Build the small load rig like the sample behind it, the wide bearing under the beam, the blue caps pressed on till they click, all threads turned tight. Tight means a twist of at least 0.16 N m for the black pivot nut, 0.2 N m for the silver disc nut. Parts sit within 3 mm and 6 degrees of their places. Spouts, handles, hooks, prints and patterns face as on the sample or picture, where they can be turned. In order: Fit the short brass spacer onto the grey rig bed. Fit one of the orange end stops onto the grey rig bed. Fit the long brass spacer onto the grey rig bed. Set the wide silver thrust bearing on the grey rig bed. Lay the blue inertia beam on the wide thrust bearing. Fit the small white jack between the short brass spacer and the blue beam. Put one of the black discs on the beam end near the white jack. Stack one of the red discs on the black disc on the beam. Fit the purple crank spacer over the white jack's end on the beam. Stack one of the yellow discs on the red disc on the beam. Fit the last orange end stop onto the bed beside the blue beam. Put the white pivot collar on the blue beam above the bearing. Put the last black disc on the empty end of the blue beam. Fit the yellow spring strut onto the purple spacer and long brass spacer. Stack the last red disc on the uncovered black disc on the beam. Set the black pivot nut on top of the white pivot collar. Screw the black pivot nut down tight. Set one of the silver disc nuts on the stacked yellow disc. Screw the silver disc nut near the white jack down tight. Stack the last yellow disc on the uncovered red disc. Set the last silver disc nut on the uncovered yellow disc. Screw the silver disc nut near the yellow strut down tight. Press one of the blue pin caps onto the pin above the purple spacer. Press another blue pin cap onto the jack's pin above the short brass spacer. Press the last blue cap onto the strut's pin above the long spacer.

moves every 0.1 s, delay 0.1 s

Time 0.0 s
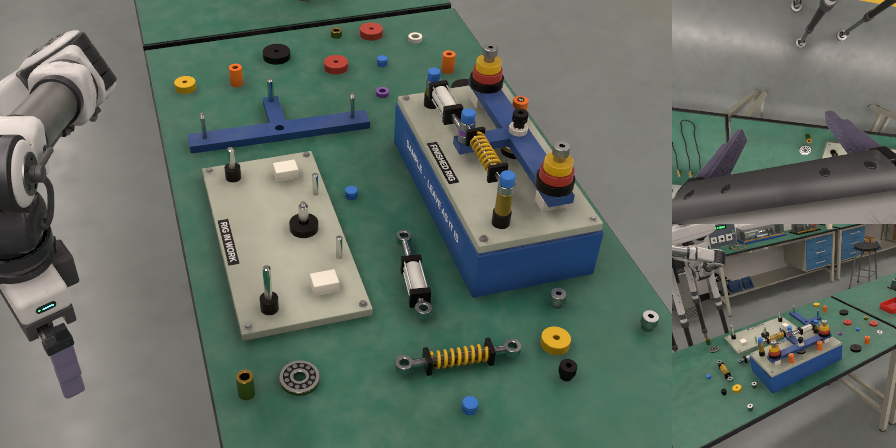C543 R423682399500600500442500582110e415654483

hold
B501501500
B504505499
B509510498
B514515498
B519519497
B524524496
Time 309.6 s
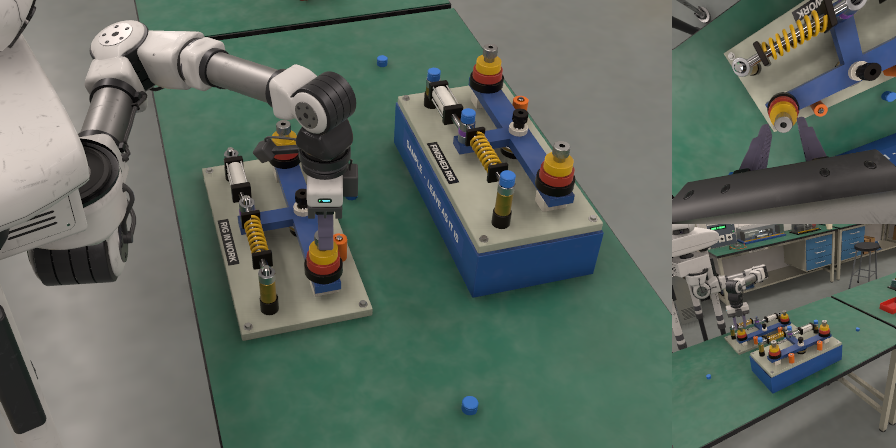C543 R492728491500600500500500600036e419684542

R532488488500497500500
R541496482500496500500
R546503477500495500500
R547507473500495500500
R544510470500495499500
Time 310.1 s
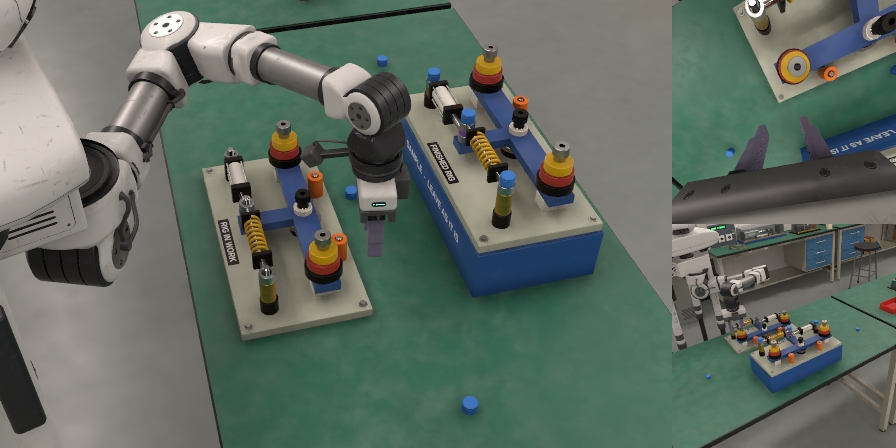C543 R511725483499600500494499600044e438679538

R540514466500495499500
R537517464500495499500
R532519461500495500500
R529521459500495500500
R525523457500495499500
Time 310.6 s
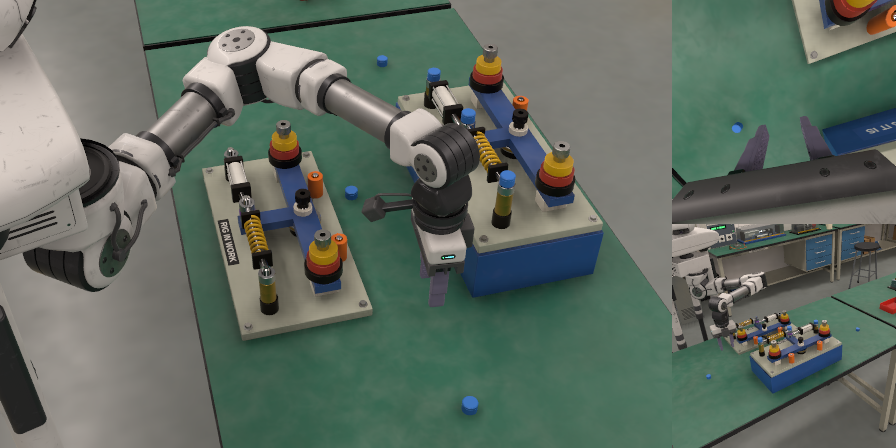C543 R530733465499600501485499599044e463679528

R521525457500495499500
R517527457500495499500
R514527459500496500500
R510526465500497500500
R507524474499497499500
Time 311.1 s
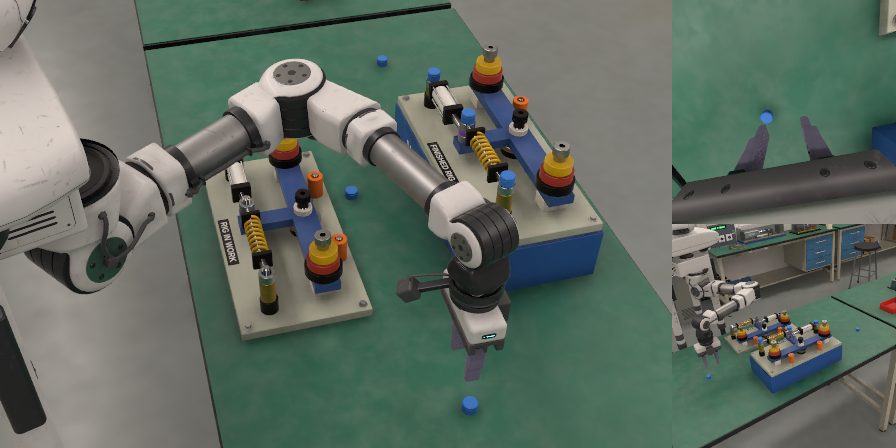C543 R539746444499600501477499597044e482684514

R504518485
R502511493
R500505497500500500500
R500502500
hold
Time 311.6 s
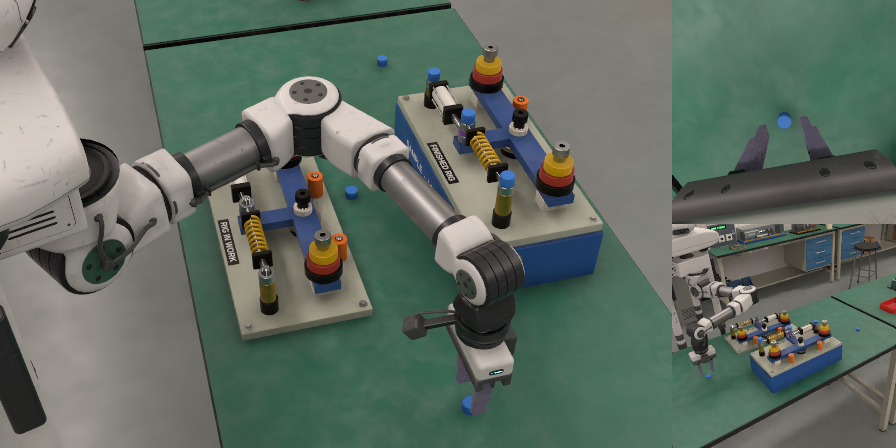C543 R540753438500600501475499597044e486688509

hold
R500500500
R500502500
R500505500
R501509500500500500490
R501513500
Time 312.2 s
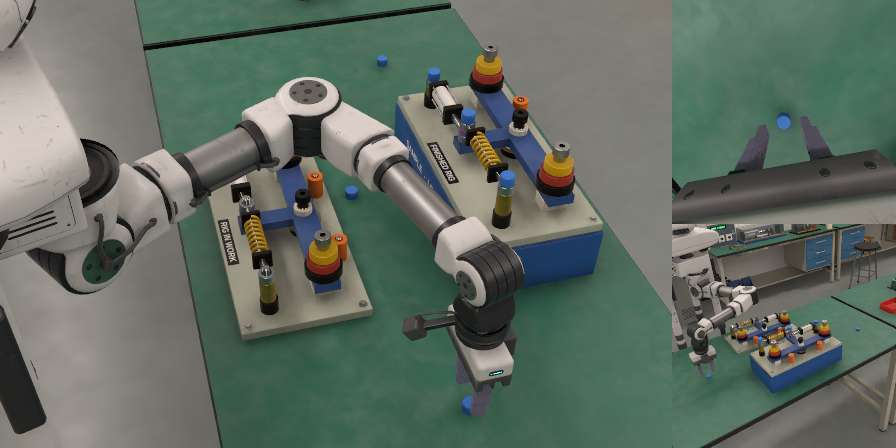C543 R540754438500600501475499597044e486689509

R501514500500500500478
R500511500
R500506500
hold
R500501500
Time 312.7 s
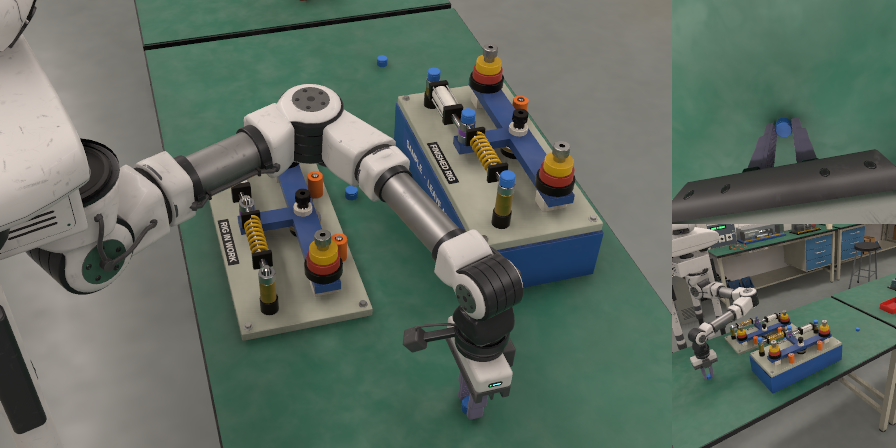C543 R541759438500600501475499597022e487691509

R500500500500500500478
hold
R500500500
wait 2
R500497500
R499492501500499500500
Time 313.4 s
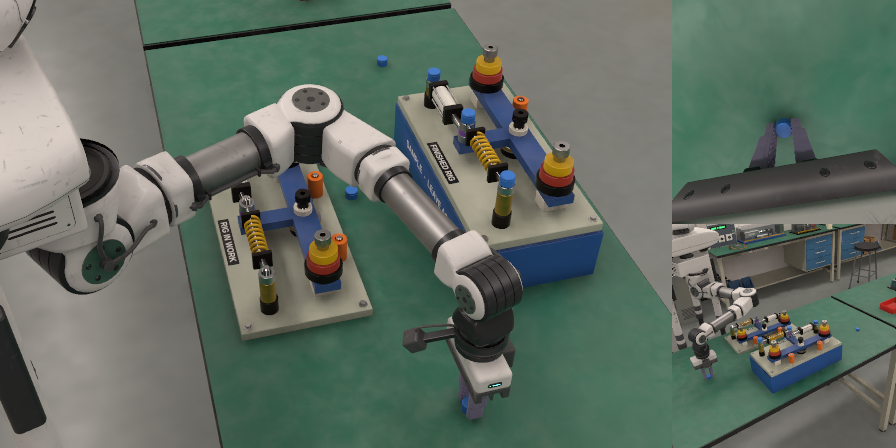C543 R541759438500600501475499597021e487691509

R495484505500497500500
R490477509500495500500e491491510
R483470516500493500500
R477466523500490500500
R472465529500488500500
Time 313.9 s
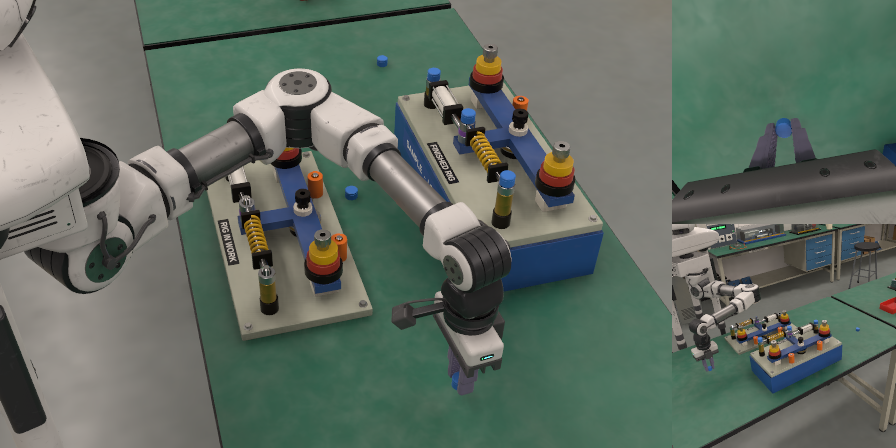C543 R536748443501600501467500595021e483687513

R468466533500487501500
R466468534500487501500
R465471536500486501500
R464474537500486501500
R463476538500486501500
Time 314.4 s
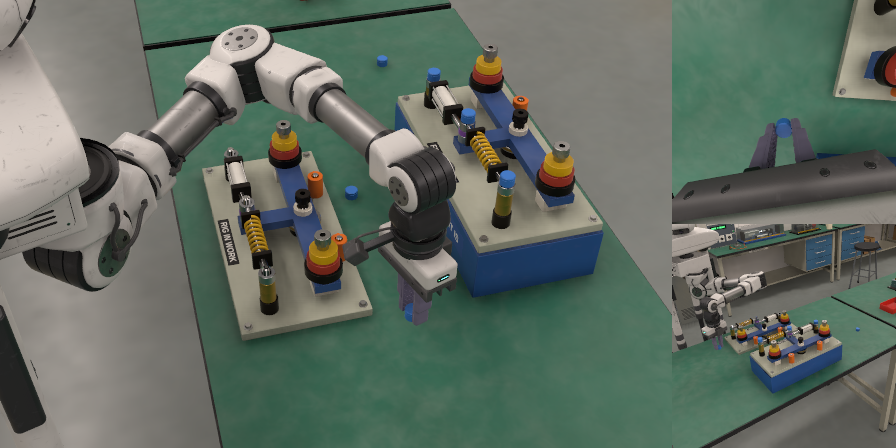C543 R519732460501600500446500584021e464678527

R462477538500486501500
R462479538500486501500
R462482539500486500500
R461487540500487500500
R460492541500487501500
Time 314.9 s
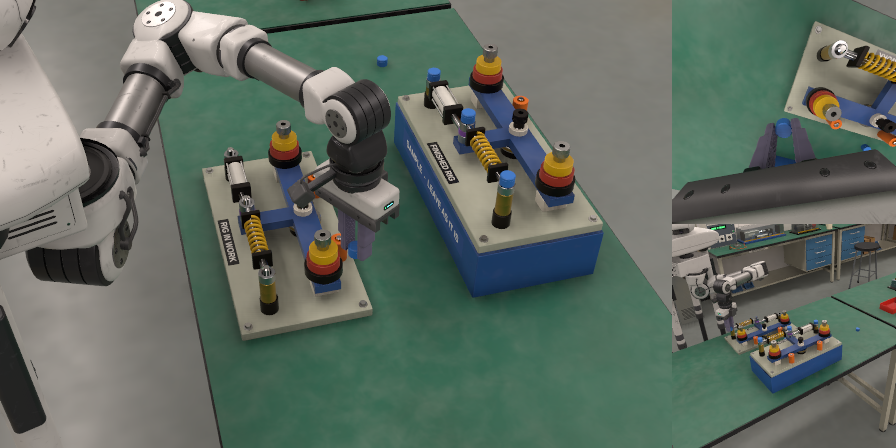C543 R500721479501600500427500569021e437673538

R460496541500486501500
R460499541500486501500
R460500541500486500500e431495492
R460504541500486500500e432493486
R460508541501486501500
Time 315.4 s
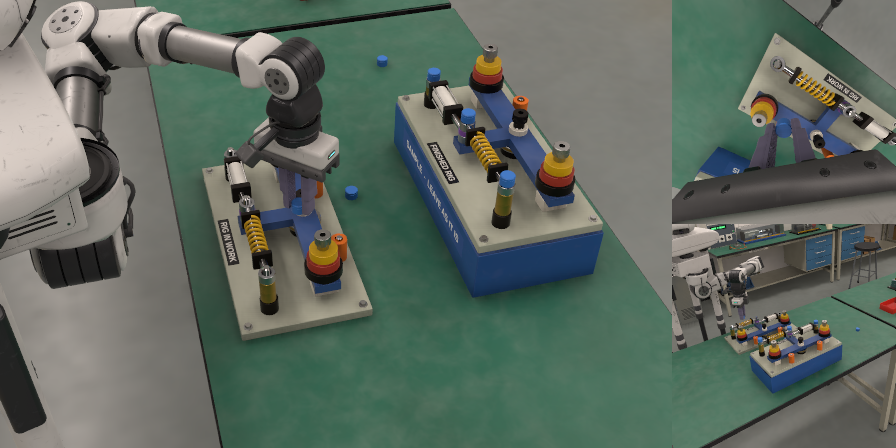C543 R480720500500600500413500549021e403675539

R462513539500487501500
R465517537500488500500
R471518530500489500500
R478518522501492500500
R488514513501495501500
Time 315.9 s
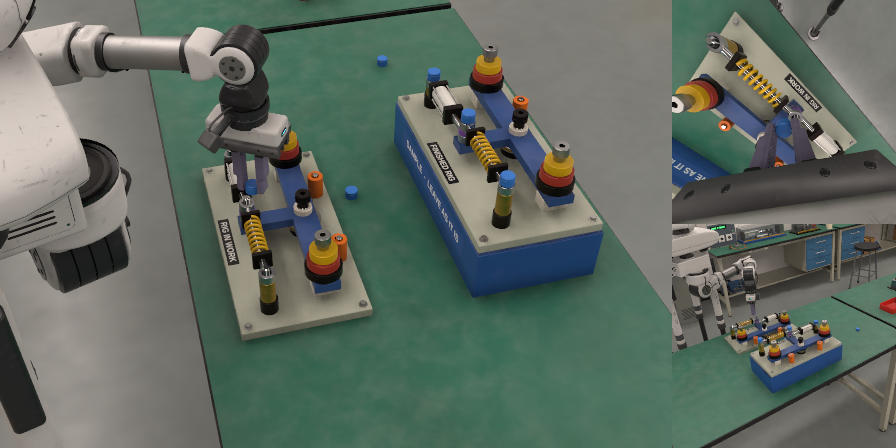C543 R462727517500600500404500530021e376681531

R494510507
R498505502500499500500
hold
R500500500
hold
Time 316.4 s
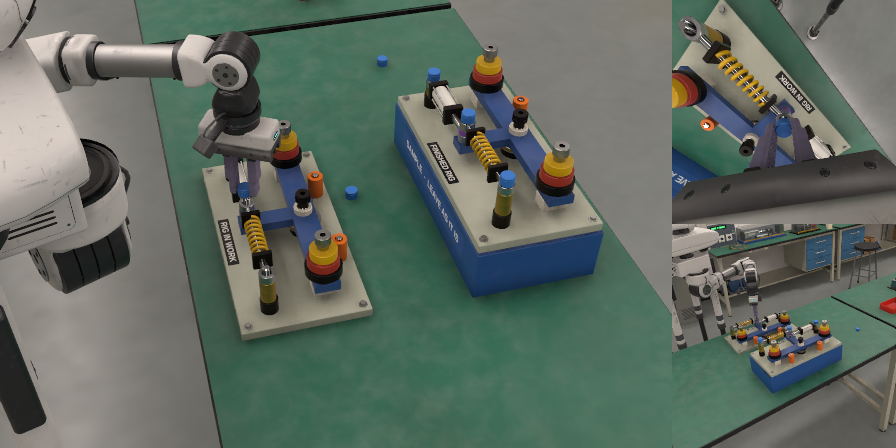C543 R460731520500600500404500527021e371684529

hold
R500501500
R500503500
R500506500
R501508500
R501507500
R500506499
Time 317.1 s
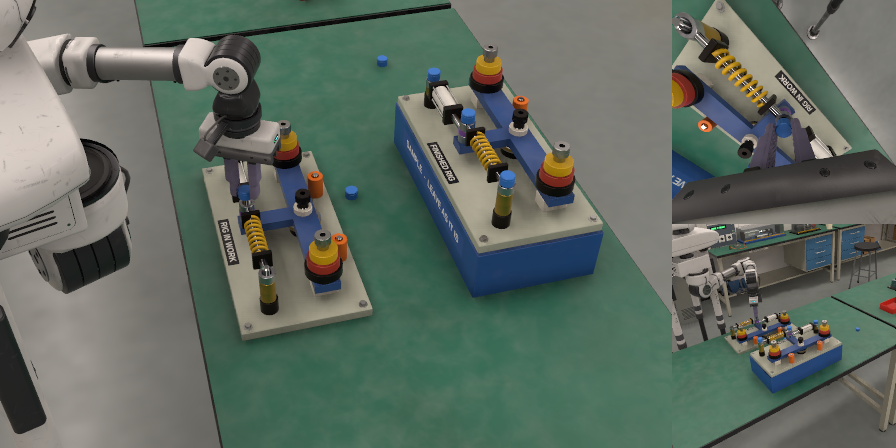C543 R460733520500600500404500527021e371685529

R499505499
R499505499501500499500
R499504499501500498500
R499503499500500497500
R498504500500500497500
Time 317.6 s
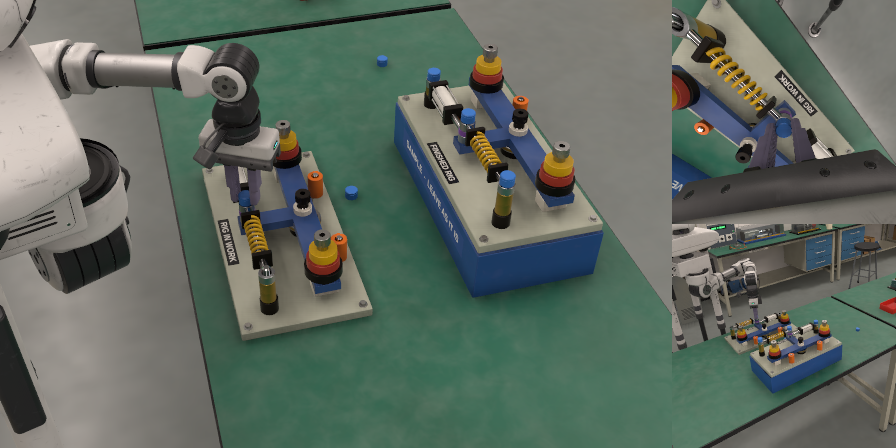C543 R460735520501600501404501527021e370686529

R498505499500500498500
R498506499500500498500
hold
R499506499500500499500
R499507499
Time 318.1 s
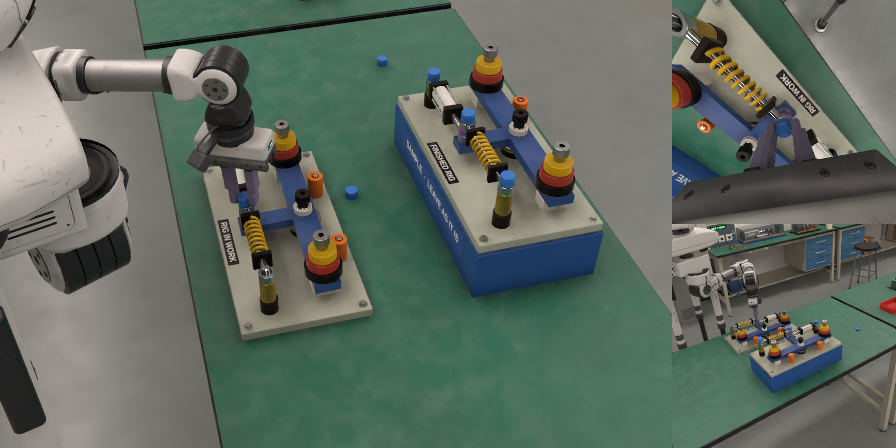C543 R459736520506600502404506526021e367689527

hold
hold
hold
R498504499499500502500
R499502499
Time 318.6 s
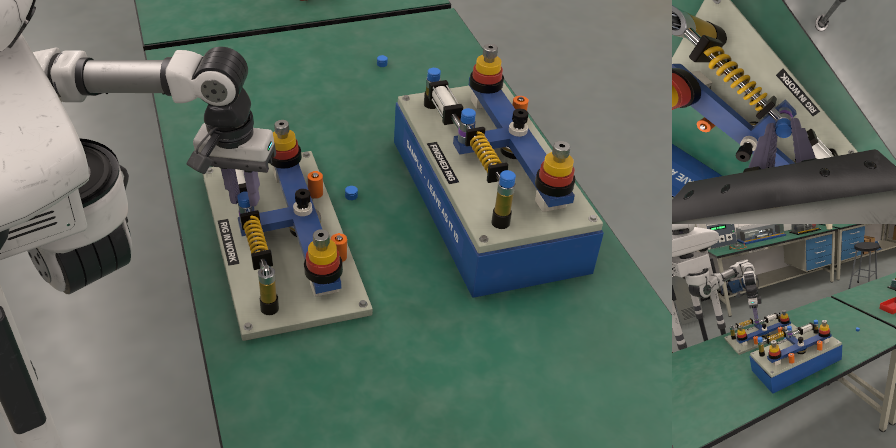C543 R459736520507600503404506526021e367689527

R500500499499500504500
R500498500499501505500
R501497500498501505500
R500496500
R499497499499500502500
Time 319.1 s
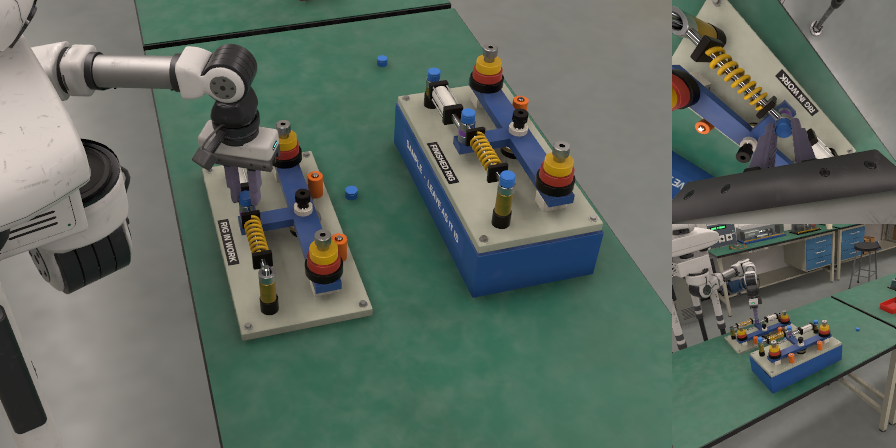C543 R460736520502600501404501527021e370687529

hold
hold
R500500500500500500500
hold
hold
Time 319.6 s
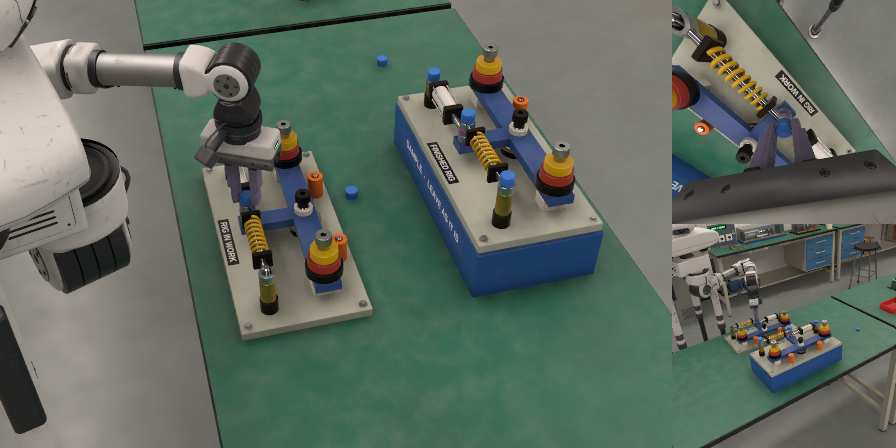C543 R460736520501600500404500527021e371686529

hold
R500500500500500500513
hold
hold
hold
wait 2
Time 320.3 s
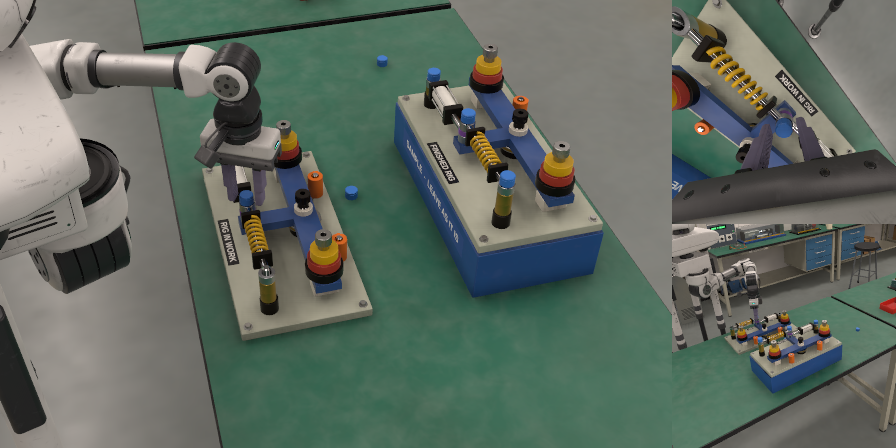C543 R460736520500600500404500527034e371686529

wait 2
R500494500
R500488500500501501500
R504483503500502501500
R511484507500504501510
R521488515500508500500
R530494521500511500500
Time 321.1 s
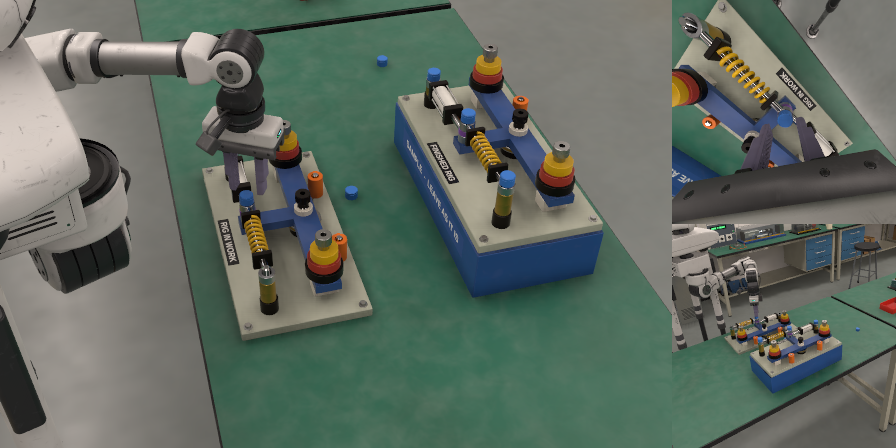C543 R462730521499600500404499529034e374683531

R538502527500513500500
R544509531500514500500
R546513533500514500500
R546515533500515499500
R544517532501515499500
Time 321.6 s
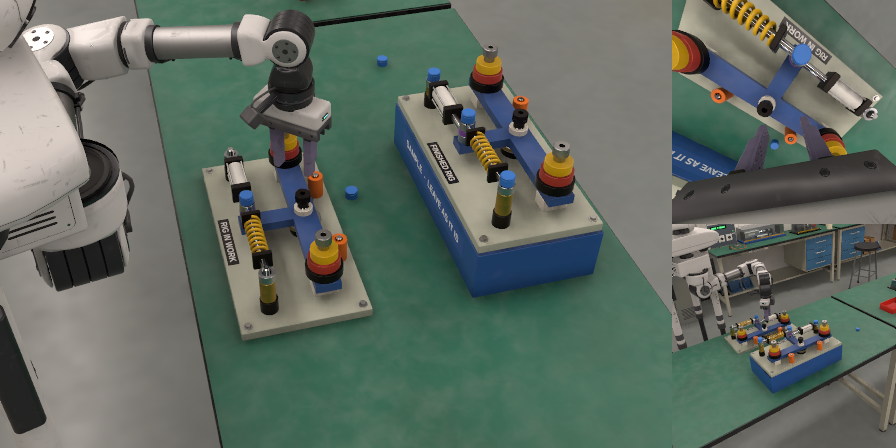C543 R481731535499600500413499550044e392684538

R542519530501514499500
R535524525501512500500
R526530519501510500500
R516532512501507499500
R508531506500504499500
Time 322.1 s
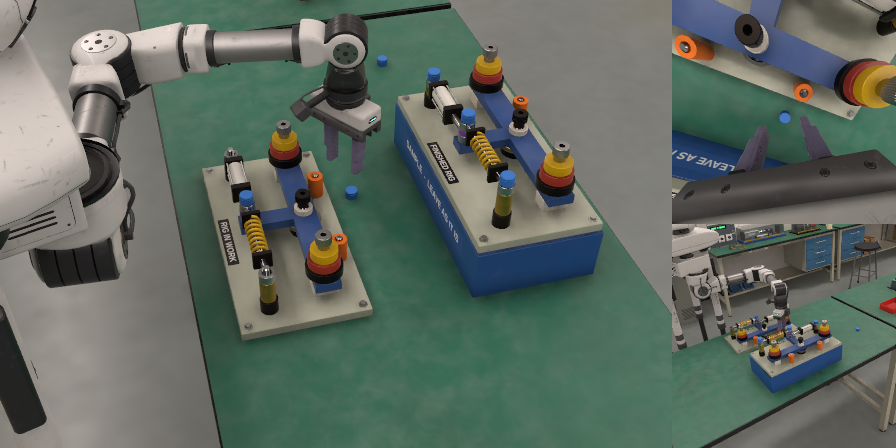C543 R500742548498600500427499568044e411689542

R502523503500502500500
R500515501
R500507500
hold
hold
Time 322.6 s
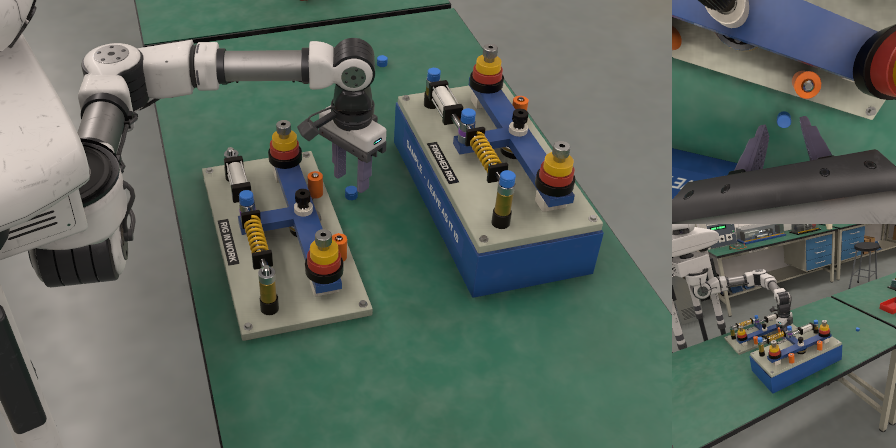C543 R501753550499600500430499571044e413694542

R500500500
hold
R500502500
R500505500
R500509500500501500490
R500513500
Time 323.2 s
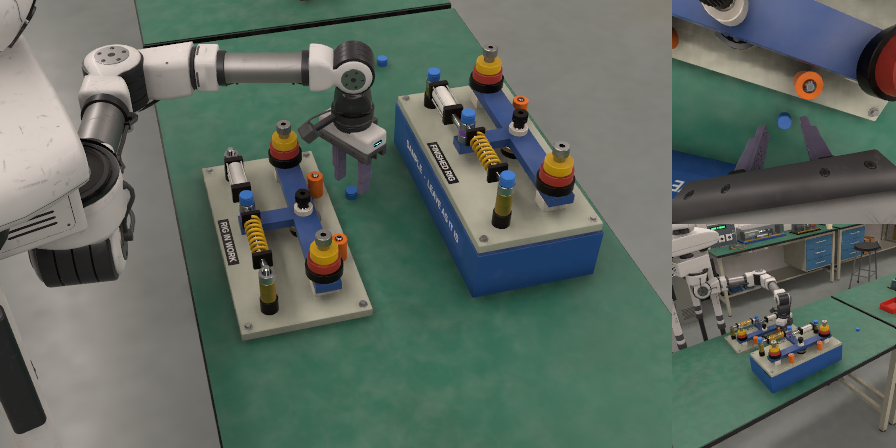C543 R502754550499600500430499571044e413694542

R500514500500500500478
R500512500
R500507500
hold
hold
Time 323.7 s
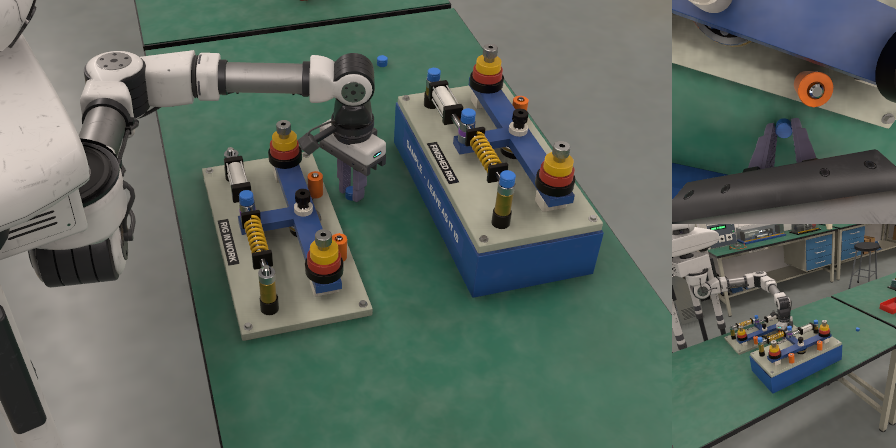C543 R502759550499600500430499571022e413697542

R500500500500500500478
hold
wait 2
R500496500
R500491500
R499481500500498499500
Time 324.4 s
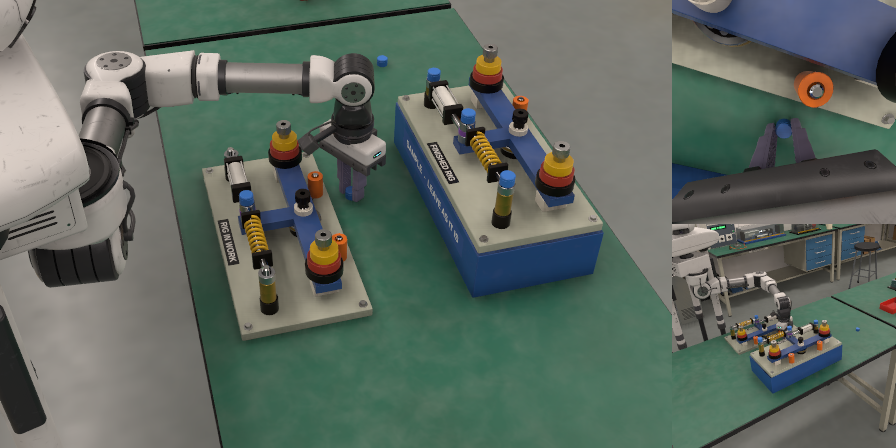C543 R502759550499600500430499571021e413697542

R496472501500496500500
R490462502500493500500
R485455502500490500500e487482499
R477452503500487500500e479479497
R471452504500484500500e475476495
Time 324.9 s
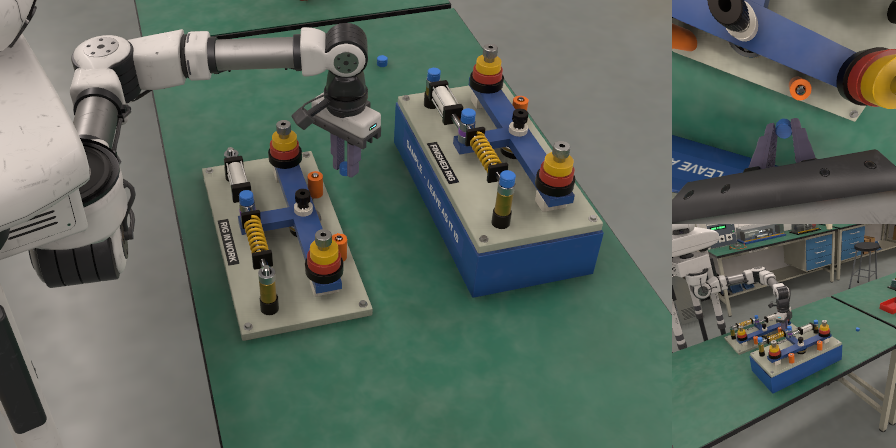C543 R498743550500600500424499565021e409690542

R465456506500483501500e470478493
R462457507500483500500e468476491
R457468507499483500500e461470486
R453478508499483500500e458474483
R451494509500483501500
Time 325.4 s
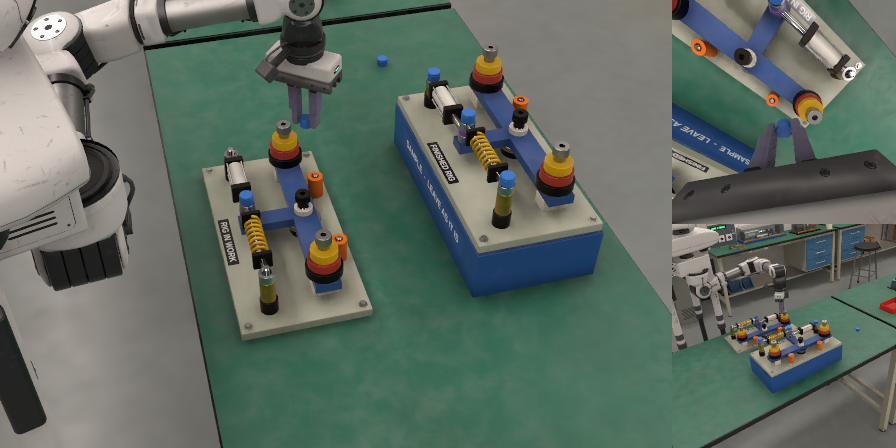C543 R480722553500600501408500540021e393677538

R451507509500483501500
R453522508500483500500
R458531507500484500500
R467534506500487500500
R477532504500490500500
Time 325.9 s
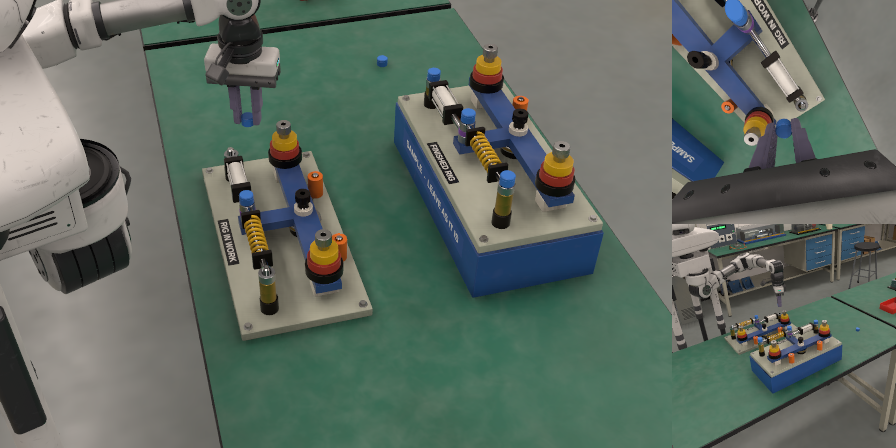C543 R457727557500600501401500511021e372677529

R487524502500493500500
R494515501
R499506501
hold
R500500500
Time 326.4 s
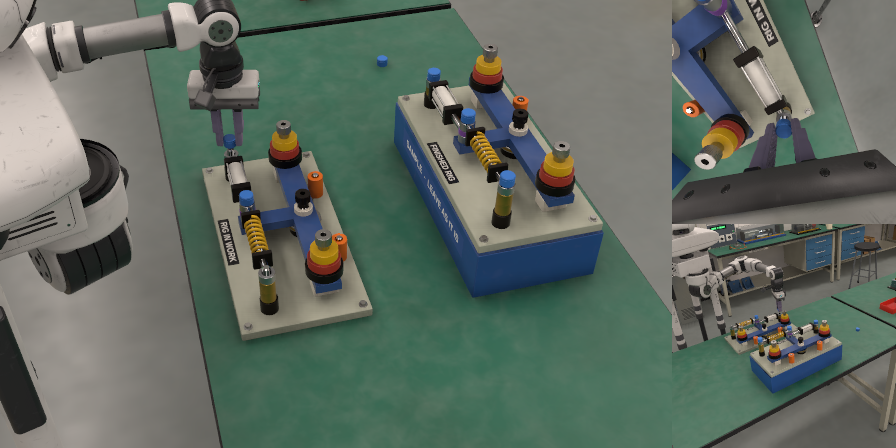C543 R450737558500600500400500501021e366683526

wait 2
R500502500
R500503500
R500506500
R500507500
R500508499
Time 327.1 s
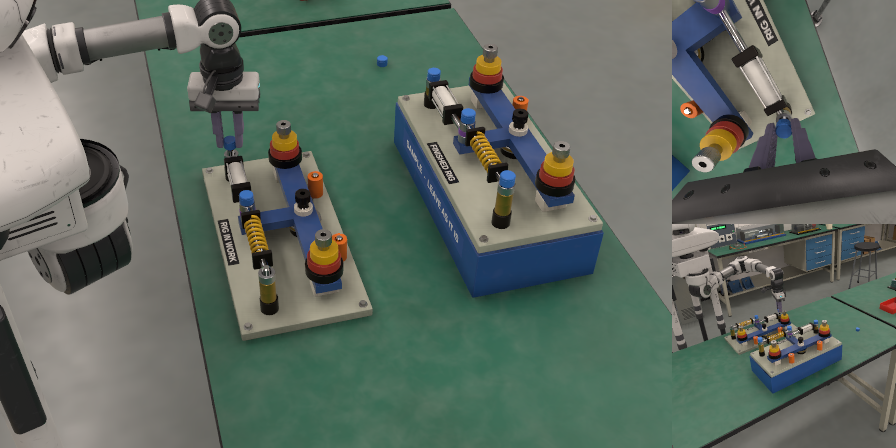C543 R450739558500600501400500501021e366683526

R500506499
R499505500
R500504500
R500504500
R500504500
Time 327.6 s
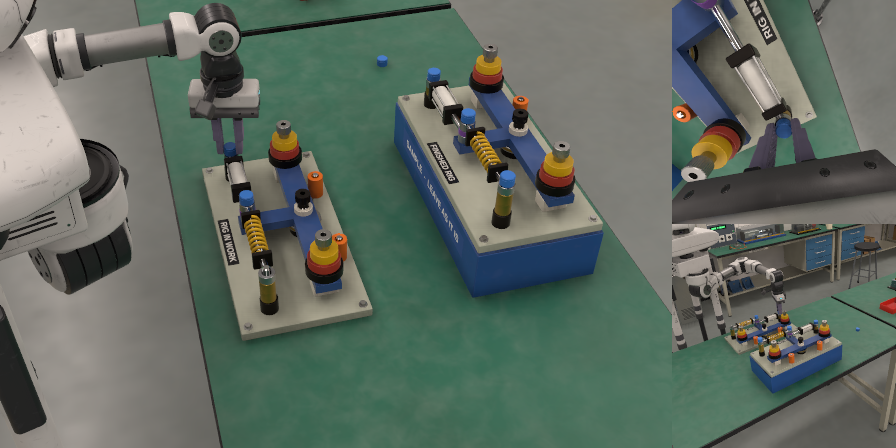C543 R450741558500600501400500501021e366685526

hold
R500505500
R500506500
R500507500
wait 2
R500507500
R500509500
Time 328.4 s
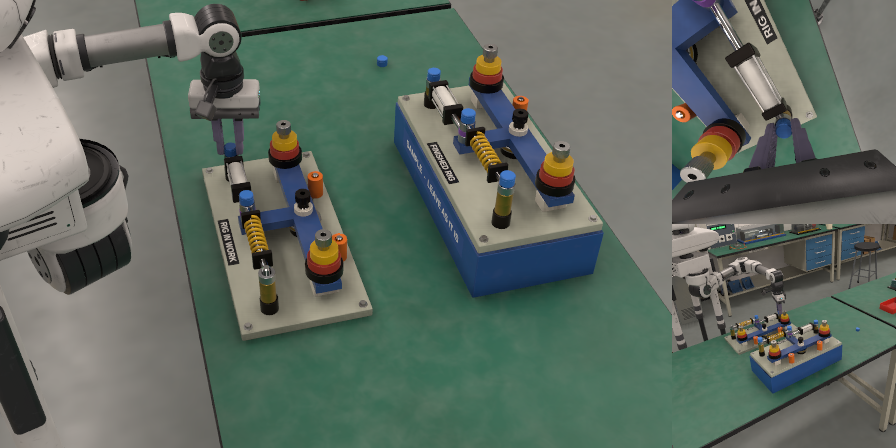C543 R450742558500600501400500501021e366685526

hold
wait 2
R500505499
R500503499
R500501499
R500499500
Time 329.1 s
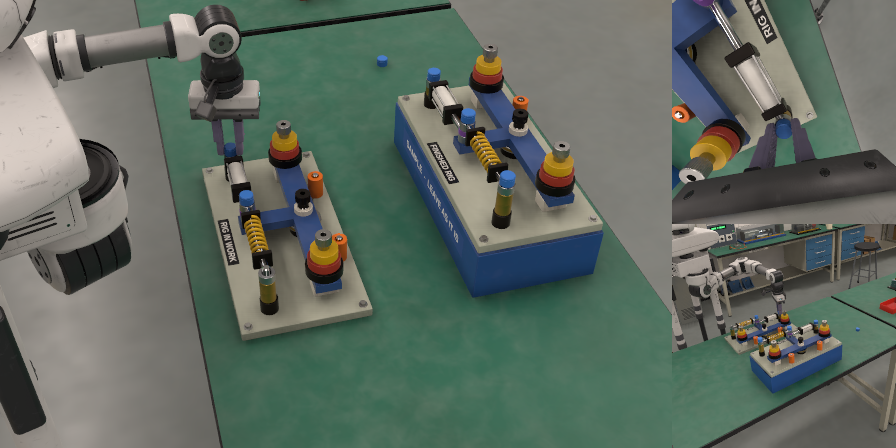C543 R450742558500600501400500501021e366685526

hold
R500498500
hold
hold
R500500500
hold
hold
hold
R500500500500500500513
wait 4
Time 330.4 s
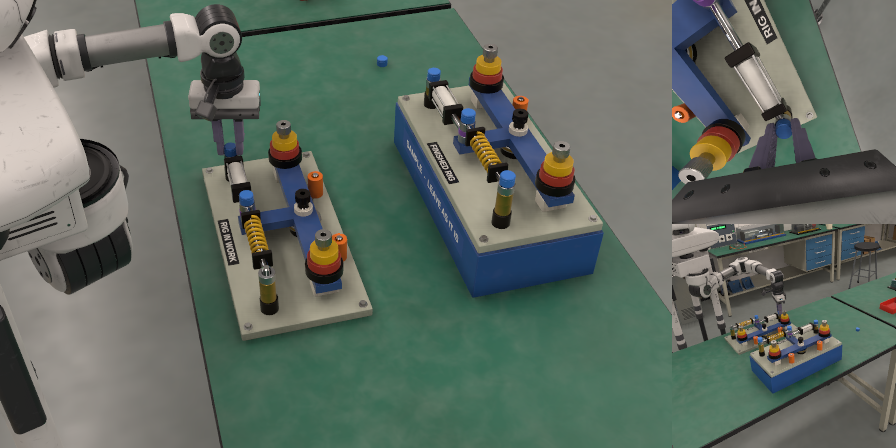C543 R450742558500600501400500501024e366685526

hold
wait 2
R500495500
R500489500
R503481503500501500500
R507476507500502500500
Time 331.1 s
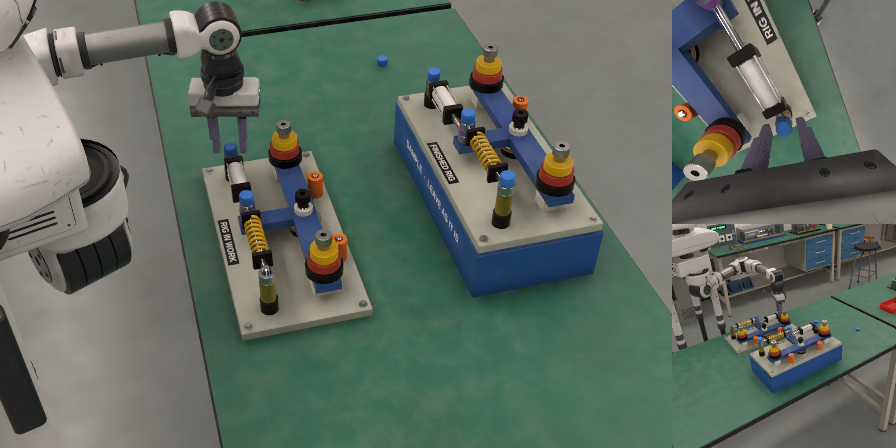C543 R450740558500600501400500501034e366684526

R515474515500503500500
R524475523500505500500
R535482528500506500500
R544490529500507500500
R551498523500507500500
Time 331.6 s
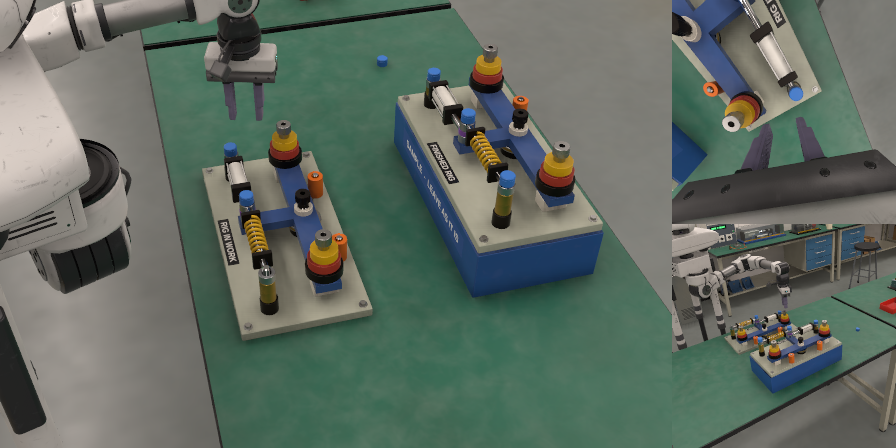C543 R459728567500600500400500507034e377678532

R554504515500508500500
R555511504500508500500
R553515495501507500500
R547518488501506500500
R540517486501506500500
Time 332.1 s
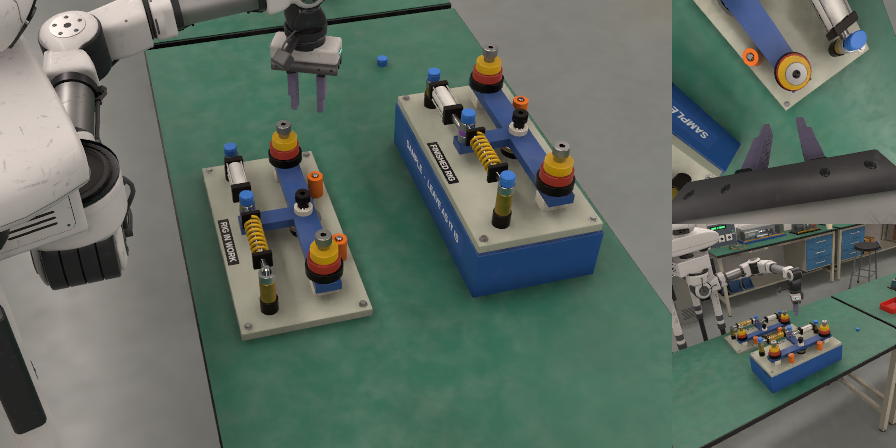C543 R485731573499600500402499520034e403679540

R528513489500504500500
R518509492500503500500
R508504496
R503501498
hold
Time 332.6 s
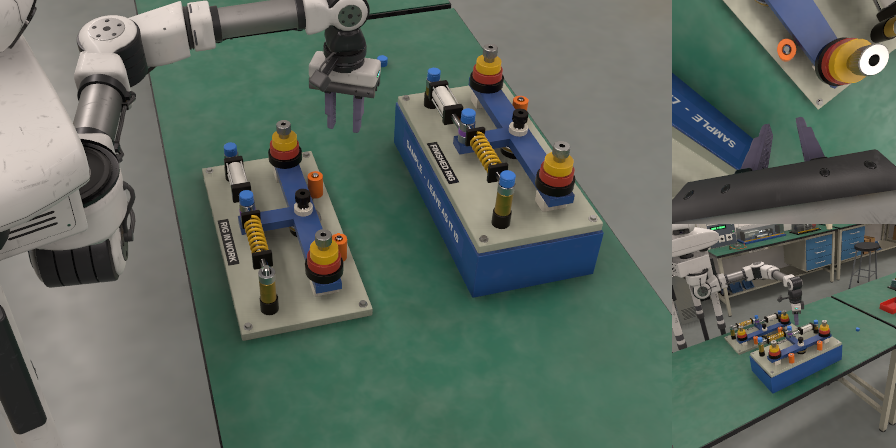C543 R499737568499600500404499527034e414682541

R500500500
hold
B500501500
B502505500
B504510500
B506516500
B508521500
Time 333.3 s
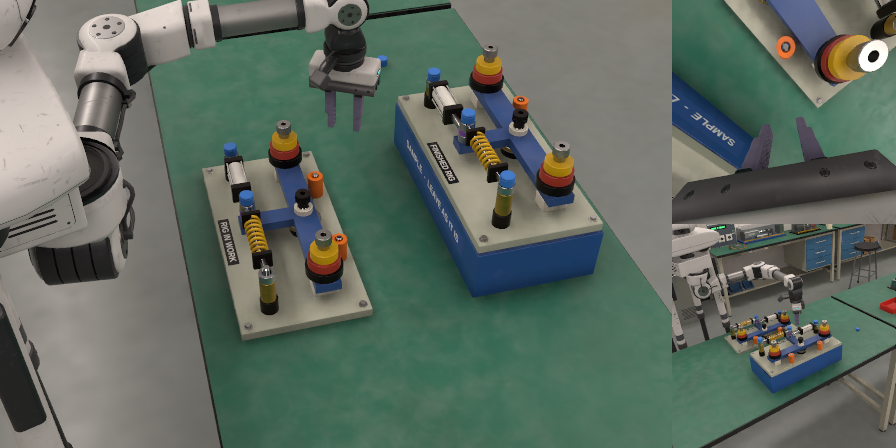C543 R498737570499600501404499527034e413682543

B510526500
B512530500
B513535500
B514538500
B515541500
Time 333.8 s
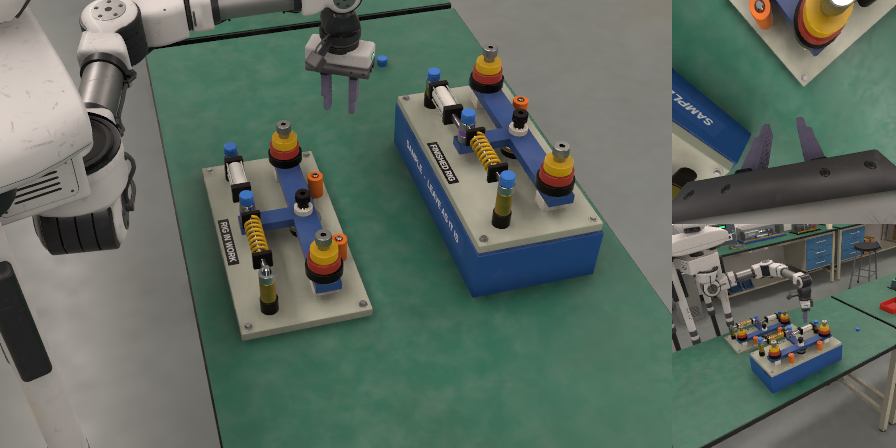C543 R497737584499600500404499527034e411682558

B516543500
B517545500
B518546500
B518546500
B517546500
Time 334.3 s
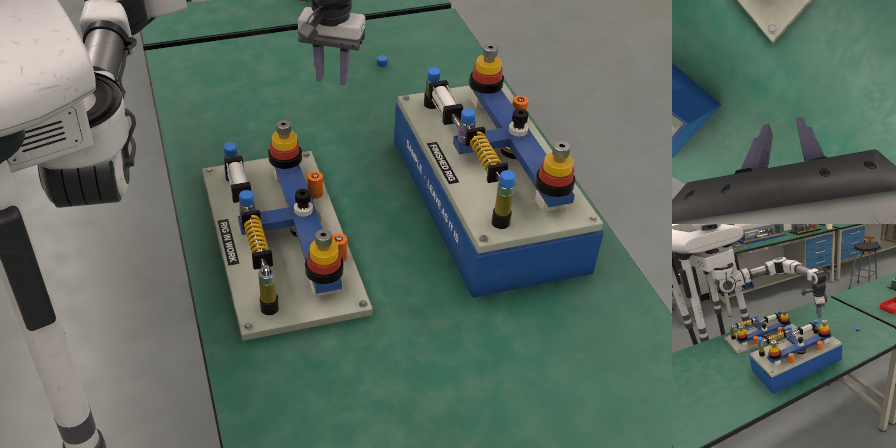C543 R493737607499600500404499527034e408682581

B516544500
B516543500
B516540500
B514537499
B513533500
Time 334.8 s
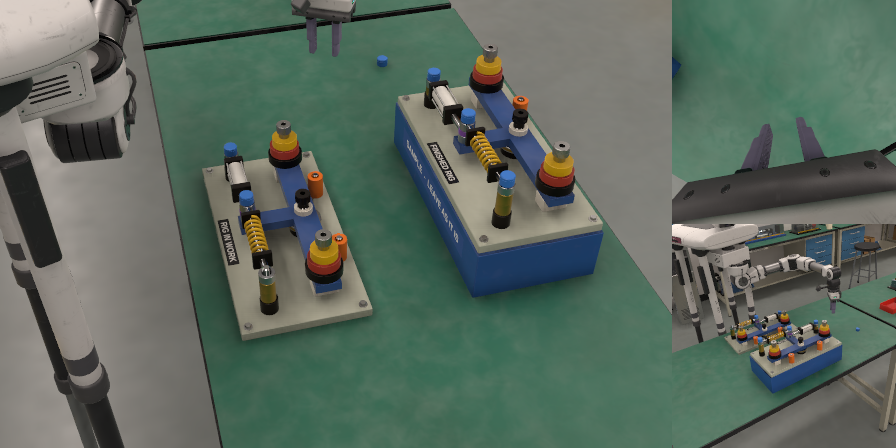C543 R490737631499600500404499527034e404682604

B511529500
B509525500
B507520500
B505515500
B504509500
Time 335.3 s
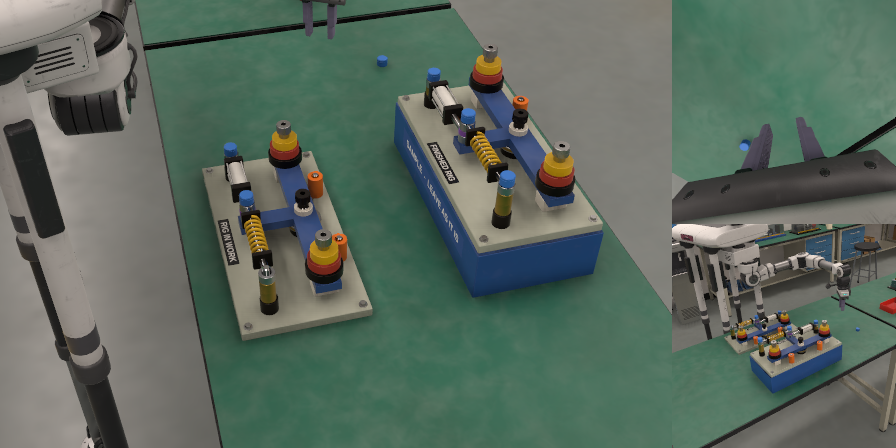C543 R488737646499600500404499527034e402682619

hold
hold
hold
hold
hold
